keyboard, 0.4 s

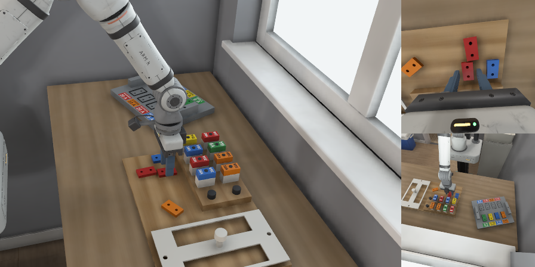R -36 742 905, 0 100 0, -32 0 95, 40. Camera 776, 4 57 82, 100 -7 0

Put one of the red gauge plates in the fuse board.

> a1 f10
